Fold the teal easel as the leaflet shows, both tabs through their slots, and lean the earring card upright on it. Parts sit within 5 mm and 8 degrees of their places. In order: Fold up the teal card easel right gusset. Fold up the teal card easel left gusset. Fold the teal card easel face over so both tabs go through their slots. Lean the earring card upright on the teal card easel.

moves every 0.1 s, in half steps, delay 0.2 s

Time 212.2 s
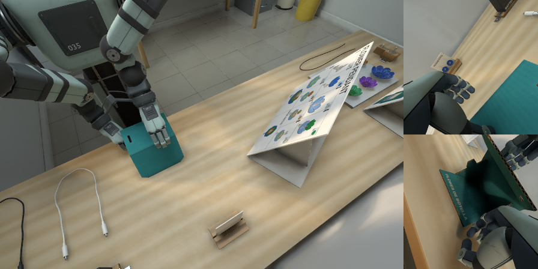C556 R429651342507600495583491446000t514531590i515550593m506536562r492534556e403551318 L462627332500600500453500588057t512497604i518427605m503428605r490427602e488528373

R476498494500492500500e485476494 L498510504t501500500
R477498492502492501500e494486499 L498508504t501500500
R474492481502492501500t500497500i499503499 L499510502t501500500
R459482462503492504500t500493500i499506499 L500520500
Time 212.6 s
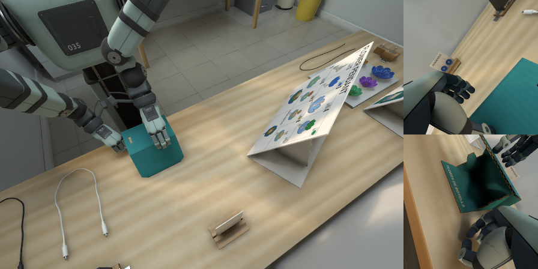C556 R423652339507600495586492450000t514531590i516548592m506536562r492534556e397546315 L462628333500600500453500588056t512496605i518427605m503428605r490427602e488529372

R448468445505492507500t500490501i499509500 L500530500t502499500
R452450438507494508500t500489500i499510500 L500534496
R463436442505500507500t499490500i499510500 L501534494
R475428454503506504500 L506532494t502498500e507534490
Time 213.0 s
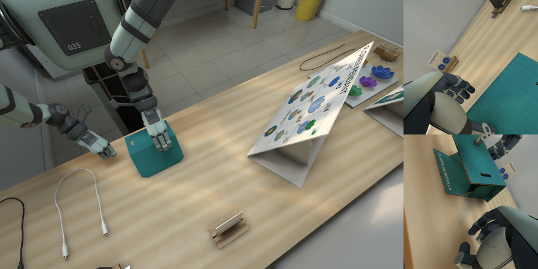C556 R414647330502600498589497455010t514524591i515555591m506536562r492534556e390540313 L462632332500600500453500588056t512496605i518427605m503428605r490427602e488532370

R485434469502508501500 L507528492e510532494
R495462484500504500500 L506522489
L506518489t501498500
R500500500 L505516491
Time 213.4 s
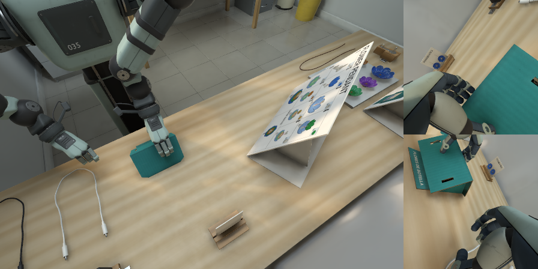C556 R409633321501600500588500452022t513516590i514563591m506536562r492534556e382519319 L463638331500600500453500588056t513495604i518427605m503428605r490427602e489537369

L503514495t501497500
L501508498
hold
Lm500500501
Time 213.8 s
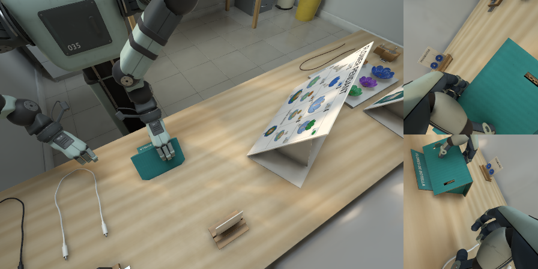C556 R409633321500600500588500452022t513516591i514564591m506536562r492534556e381518320 L464640329500600500452500588055t513495604i518427605m503427605r490427602e489540368

Lt500497501
hold
hold
Lm500501500
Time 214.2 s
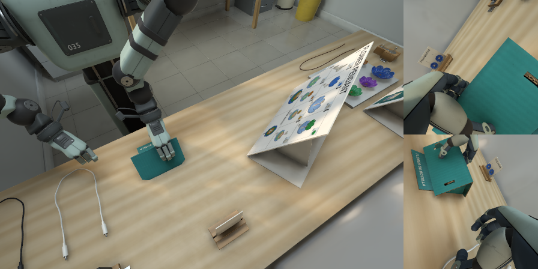C556 R409633321500600500588500452022t513516591i514564591m506536562r492534556e381518320 L464640329500600500453500588055t513494605i518427605m503427606r490427602e489540368

R501498503 Lt500498500i500503501r500502500
Lt500495500i500505501m500502500r500505500
Lt500494500i500505500r500506500
hold
Lr500501500
L501500503
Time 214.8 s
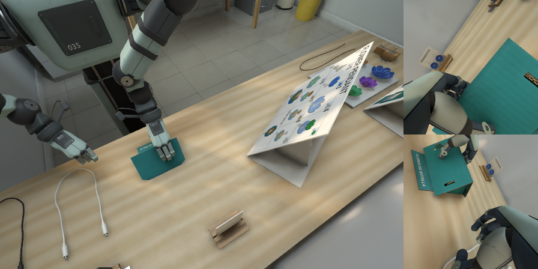C556 R409632321500600500588500452022t513516591i514564591m506536562r492534556e382517320 L464640329500600500452501588054t513494605i518428605m503427606r490430602e489540368

L501498503t500493500
L501496503t500494500
hold
Lt500494500i500504500m500503500
Lt500494500i500505500
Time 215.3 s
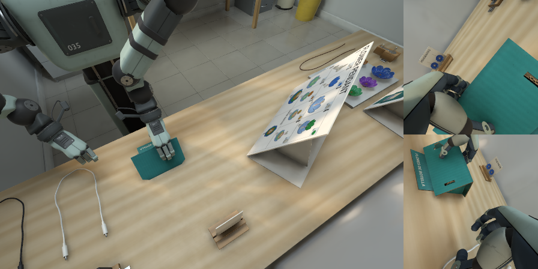C556 R409632321500600500588500452022t513516591i514564591m506536562r492534556e382517321 L464640329500600500452500588053t513493605i518428605m503427606r490430602e489540368

hold
Lt500493500
hold
L499498502m500502499r500501500
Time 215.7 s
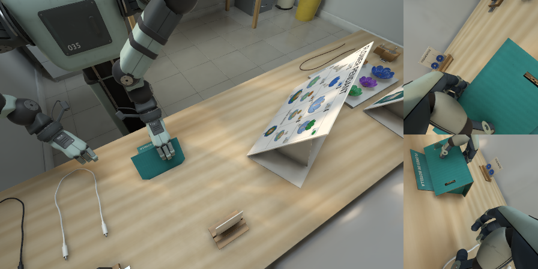C556 R409632321500600500588500452022t513516591i514564591m506536562r492534556e382517321 L464640329500600500452500588052t513493605i518429605m503429606r490430602e489539368

hold
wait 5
Lt500498500i500502500m500501500
Lt500501500i500499500m500499500r500499500
hold
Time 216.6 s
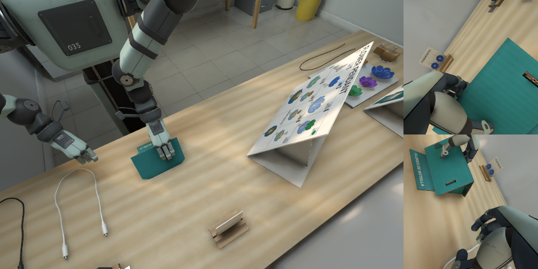C556 R409632321500600500588500452022t513516591i514564591m506536562r492534556e382517320 L464640329500600500452500588050t513492605i518430605m503429605r490431602e489539368

Li500499500m500499500
Lt500501500i500499500m500499500r500498500
Lt500501500i500498500m500498500r500497500
Lt500501500i500498500m500497500
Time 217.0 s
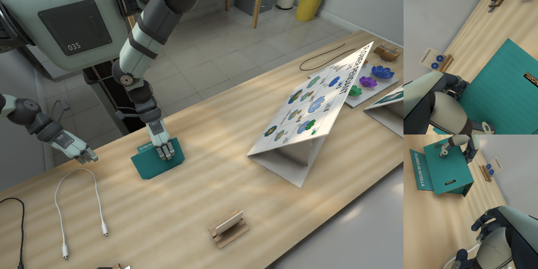C556 R409632321500600500588500452022t513516591i514564591m506536562r492534556e382517320 L464640329500600500452500588054t513494605i518428605m503428605r490430602e489539368

Lm500498500
hold
hold
Lt500502500i500502500m500502500
